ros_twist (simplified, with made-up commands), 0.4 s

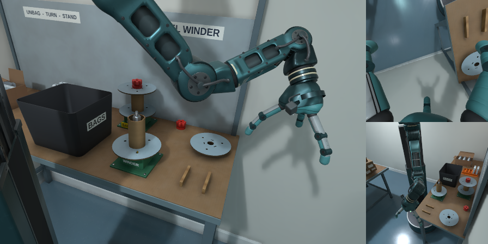R 550 -156 227, 2 -1 -100, 11 99 -1, 148, tips 0 -105 138, 90 52 140, -89 52 140. Base. Camera 64 -456 514, 42 78 -46, 89 -44 8

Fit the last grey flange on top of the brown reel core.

twist: {linear: {x: -0.016, y: 0.144, z: -0.077}, angular: {x: -0.13, y: -0.28, z: 0.64}}
gripper: {position: 0.148}
thumb: {thumb_x: 0.000, thumb_y: 0.000, thumb_z: 0.000}
index: {index_x: 0.000, index_y: 0.000, index_z: 0.000}
middle: {middle_x: 0.000, middle_y: 0.000, middle_z: 0.000}
cmd_vel: {linear: {x: 0.000, y: 0.000}, angular: {z: 0.000}}
